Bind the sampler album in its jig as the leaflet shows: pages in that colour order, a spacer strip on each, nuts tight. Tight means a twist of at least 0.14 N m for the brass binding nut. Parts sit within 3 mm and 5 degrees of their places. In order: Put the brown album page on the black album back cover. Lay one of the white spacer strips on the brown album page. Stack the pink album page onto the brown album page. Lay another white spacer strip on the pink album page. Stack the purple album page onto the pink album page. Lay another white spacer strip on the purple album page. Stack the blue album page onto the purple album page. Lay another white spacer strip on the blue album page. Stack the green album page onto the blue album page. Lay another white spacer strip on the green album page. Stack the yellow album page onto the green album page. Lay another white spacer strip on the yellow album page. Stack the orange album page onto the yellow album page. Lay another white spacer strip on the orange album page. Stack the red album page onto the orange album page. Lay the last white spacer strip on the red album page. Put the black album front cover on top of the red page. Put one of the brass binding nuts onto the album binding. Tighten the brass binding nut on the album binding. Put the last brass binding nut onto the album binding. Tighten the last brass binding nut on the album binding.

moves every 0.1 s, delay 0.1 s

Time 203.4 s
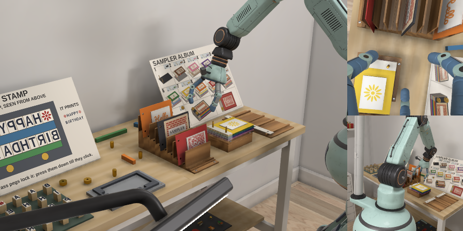C522 R523666696466589469456514589086t500444647i542524647m458524647e600552684

R476493507489494515500t500508500i490494500m511494500
R477494507489495515500t500509500i489494500m511494500
R476494507488495515500t500512500i489494500m511494500
R476494507488495515500t500512500i489494500m511494500
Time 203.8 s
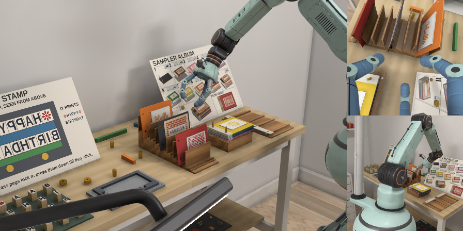C522 R512663699451573452446518582059t500455647i529517647m470517647e596561692

R477495507489495514500t500513500i489494500m511494500
R477495507489495514500t500513500i493496500m510494500
R479495506490496513500t500513500i495497500m505497500
R482496505491496511500t500511499i498499499m501499499
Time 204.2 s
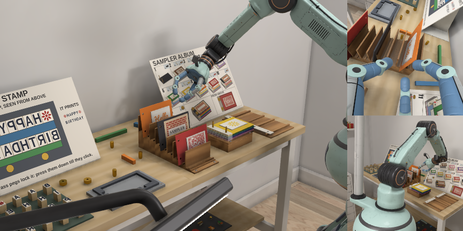C522 R501659702442550436435518574028t500474647i518510647m483510647e591573700

R488497503494497508500t500508497i488493495m511494495
R494499501497499505500t500505500i498499500m501499500
R498500500t500508497i491494495m509495495
R499500500t500501501i504502502m496502502
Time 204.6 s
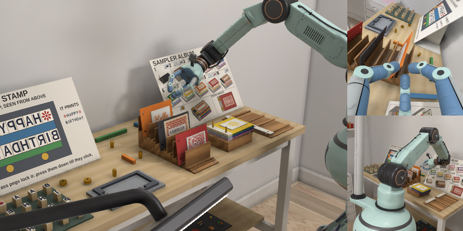C522 R497658703440542432432517571013t500483646i511507645m488507645e589578702

hold
Rm495503503
R499501499
R495508493499500500500
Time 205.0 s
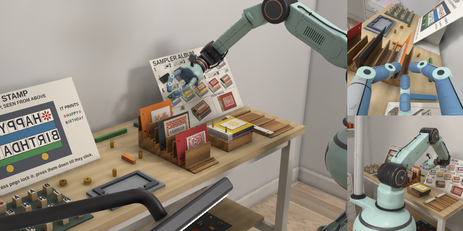C522 R497658703440542432432517571018t500483646i515508646m485508646e589578702

R492516488
R491517488
R493513491
R497507494
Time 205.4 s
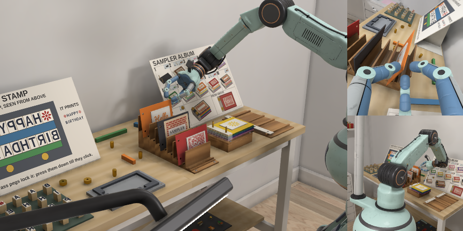C522 R494664698440541432432518571019t500483646i515509647m485508646e585583701

R499502498
hold
Rt500505500i496498500m504498500
hold
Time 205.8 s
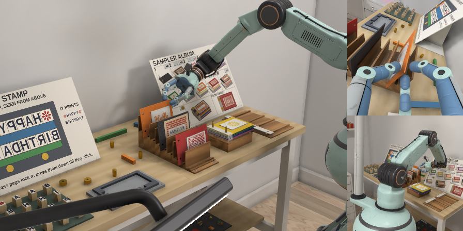C522 R493665697440541432432518571017t500484647i515508647m486508647e585583701

Rt500505500i495497500m504498500
Rt500505500i495497500m504497500
Rt500503500i495497500m504497500
Rt500499500i495497500m505497500
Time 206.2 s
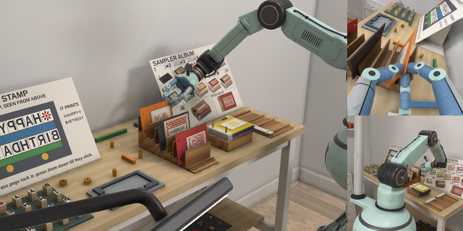C522 R493665697440541432432518571006t500489647i509505647m491505647e585583701

Ri495497500m505498500
Rt500502499i498499499m502499499
Rt500514494i486492490m514492491
Rt500524486i474485477m525486478
Rt500529480i467481467m532482468
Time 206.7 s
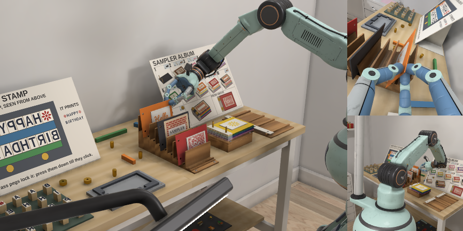C522 R493665697440541432432518571000t500490647i506503646m494503646e585583701

Ri468482469
Rm531483470
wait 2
R504491506
R509481513
R518476522
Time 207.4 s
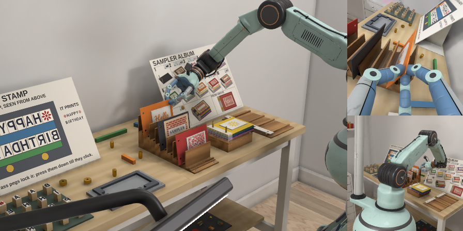C522 R494662699440541432432518571000t500491646i505503645m495503645e587580701

R527476530
R533483535
R536491536
R537497536500500499500
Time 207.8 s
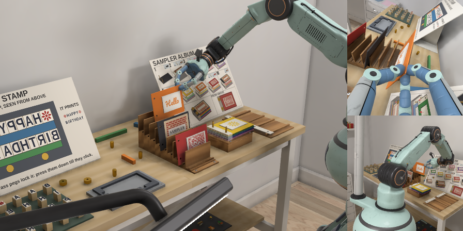C522 R509654714440541432432518571000t500491645i505503645m495503645e595575707

R538500535499500498500
R535503526494500494500
R531505515490500489500
R525506506488500487500
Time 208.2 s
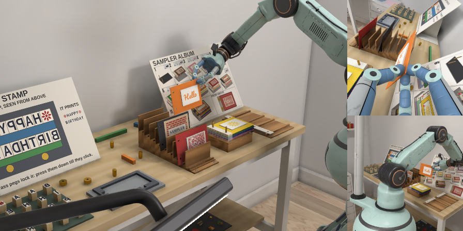C522 R524654726443541429435529570000t500491645i505503645m495503645e602576714

R520507500488501487500
R516507497488501487500
R516507495487500486500
R516507495487500486500
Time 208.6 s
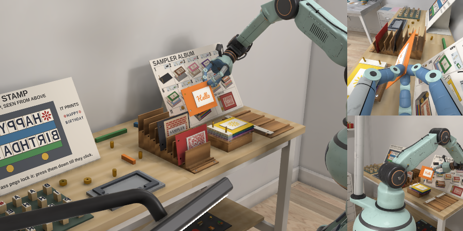C522 R533657725450538422444555562000t500491645i505503645m495503645e603579717

R515508495488501487500
R514508495488501487500
R515509495487500486500
R515510495487500486500
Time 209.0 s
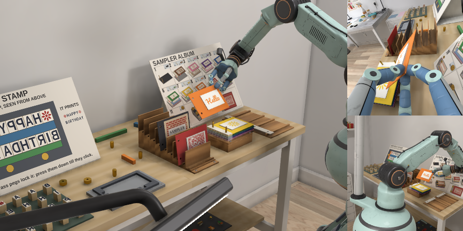C522 R540661722456532416458576550000t500491645i505503645m495503645e603583720

R515511495487501487500
R515512495488501487500
R515512495488500487500
R516513495487500486500
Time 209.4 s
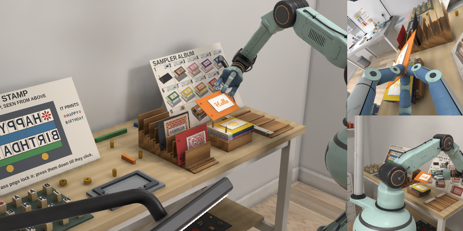C522 R546665720460525412474589537000t500491645i505503645m495503645e603589723

R515514495487501486500
R515514494488501487500
R515514494488500487500
R514512495489500488500
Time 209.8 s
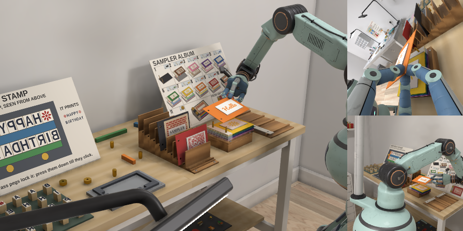C522 R554671717464514408496599517000t500491645i505503645m495503645e604596726

R512510496491501490500
R508507497494501493500
R504504499496500496500
R502502500
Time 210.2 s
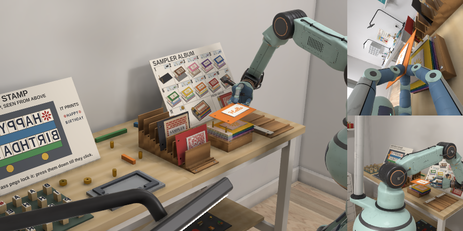C522 R557674716464509407508600506000t500491645i505503645m495503645e605599727

hold
hold
R497502498
R495505496
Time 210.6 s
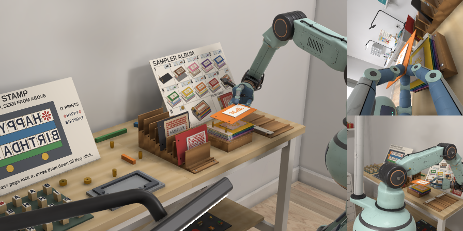C522 R557675716464508407508600506000t500491645i505503645m495503645e604600727

R495507496500501500500
R496507497
R498506498
R499506499
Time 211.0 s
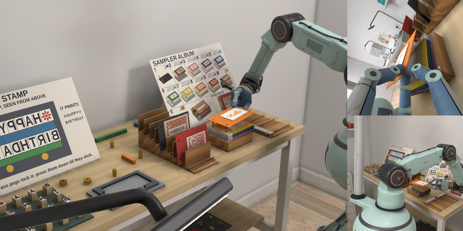C522 R555678714464508407508600506000t500491645i505503645m495503645e603602727

R500507500
R500507500
R500504500
hold
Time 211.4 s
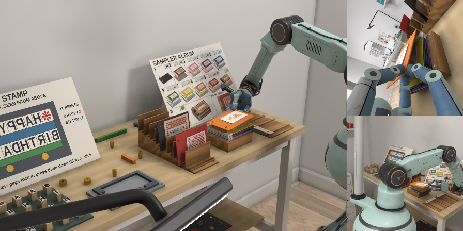C522 R555680714464508407508600506000t500491645i505503645m495503645e603604728

hold
R500504500502500499500
R500507500503500498500t500521487i475485478m525486479
Rt500507496i491494494m509495494
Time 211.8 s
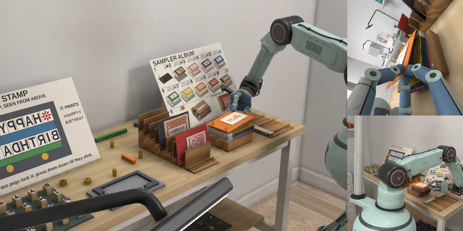C522 R555682714464511407509599508000t500491646i505503646m495503645e603604728

R499502499t500499500i501500500m499500500
Rt500497500i502501500m498501500
R500500500t500496500i504502500m496502500
Rt500492500i508504500m493504500
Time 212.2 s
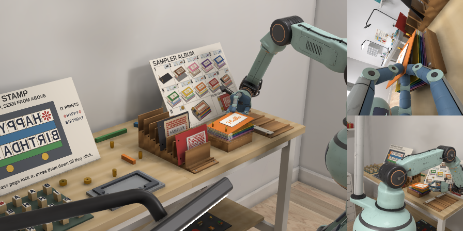C522 R555683714464511408509599509004t500487646i507505646m492505646e603604728

Rt500492500m493504500
Rt500497501i506503501m494503501
hold
hold
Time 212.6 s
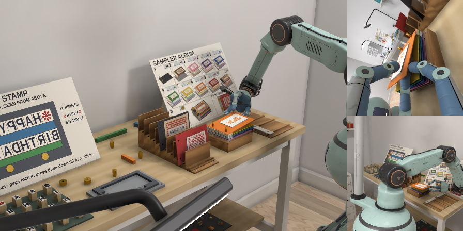C522 R555683714464511408509599509019t500482647i515509647m485509646e603604727

R502500506
R505499512t500495500i505503500m495503500
R509496515503499499500t500483500i516509500m485509500
R511492515506498499500t500472500i525514500m475514500
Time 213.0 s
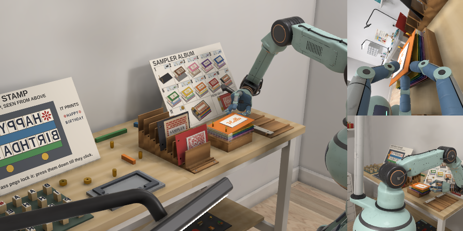C522 R558681719465515408510599512040t500471647i524514647m476514647e605604729

R513488510511496499500t500466500i531518500m469518500
R514487504515494499500t500463500i533519500m466519500
R514489501517493499500t500471499i526515499m474515499
R513495500518492498500
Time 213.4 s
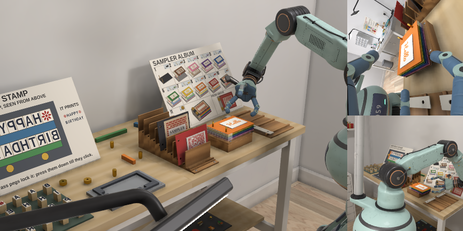C522 R564677721472533410510595531118t500432648i557533648m443533647e607591726

R512500499518492498500
R511502498517493498500m498501500
R511503499518493498500
R511503499518493499500t500501500
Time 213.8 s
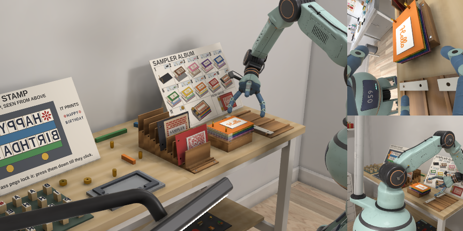C522 R569679721482556419507582556131t500426647i563536647m436537647e608578720

R511504498518493499500
R511504497518492498500
R511504497517493498500
R511504498517493498500
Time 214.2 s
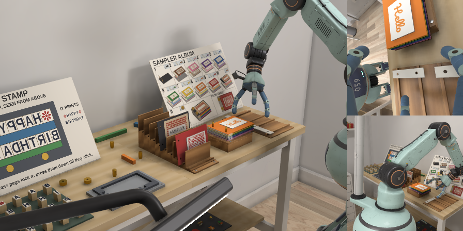C522 R574681720491576436501565576130t500427647i563536646m436537647e609567712

R511504498518493498500
R511504497518493498500
R511505497518493498500
R511505497518493498500
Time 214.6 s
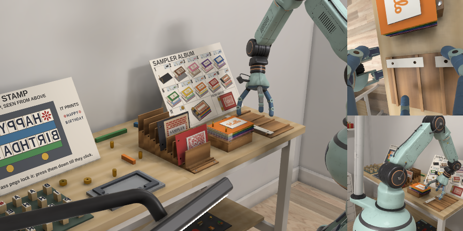C522 R580684720499591458494542591130t500427647i563536646m436537647e610557703

R511504497517493498500
R512504497517493499500
R512505497518493499500
R512505497518493498500
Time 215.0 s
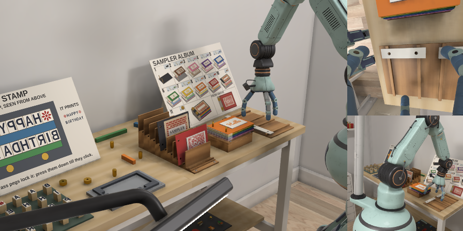C522 R585686720504599484484517597130t500427647i563536646m436537647e612550694

R510505497516494498500
R508504498513495499500
R506503499509497499500
R504502499505498499500
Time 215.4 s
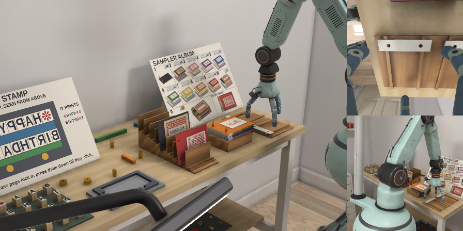C522 R589688719506600504477498597130t500427647i563536646m436537647e612547689

hold
hold
hold
R500512501500501500500
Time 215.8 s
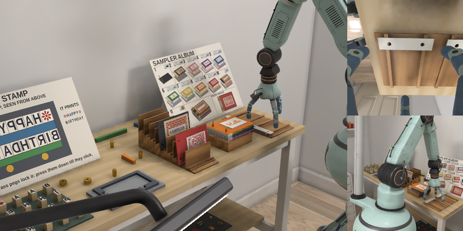C522 R589688719507600505476497597130t500427647i563536646m436537647e612547689

R499523501
R499521501500501500500
R500513500t500505500i495497500m504498500
R500507499
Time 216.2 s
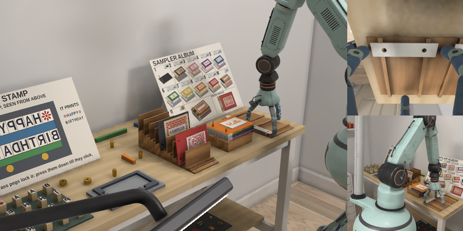C522 R589697719507600505477497597128t500428647i562536647m437536647e607553693

R499502499i495497500m504498500
Rt500502500m504498500
Rt500499500i499499500m501500500
Rt500501501i494496501m504498501
hold
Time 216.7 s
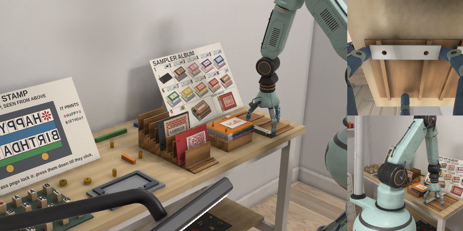C522 R589697719506600505477496597121t500431647i559535646m442534647e606553693

R500499499t500503500i493495501m505497500
R500493499t500504500
R499484499t500505500
R496468496i497496501
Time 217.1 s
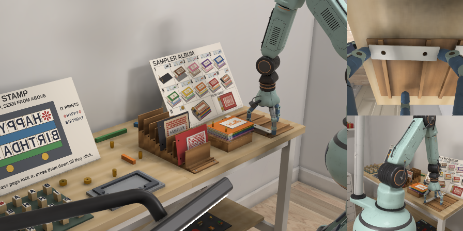C522 R589694719507600505477496597114t500431647i556534646m447531647e608550691

R490456491t500503500m499500500
R478459484t500502500i499496500m498501500
R466470478500500500500
R458484473t500501501i499497500m498501500
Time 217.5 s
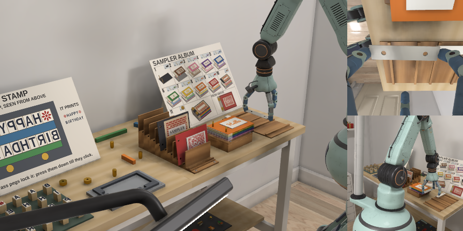C522 R579677712506600506477496597116t500431646i557534646m446531647e614542680

R455494471500499500500m498501500
R454498471
R454499471i499498501
R458499474
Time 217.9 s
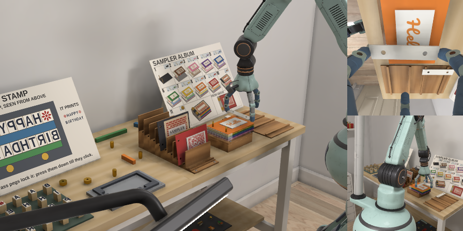C522 R559675700507600507477495597118t500430647i558534646m444532647e606545674

R465499479t500503500i497497501m501500500
R476499485t500504500i495496500m503499500
R486500491t500505500m503498500
Rt500505501i495495501
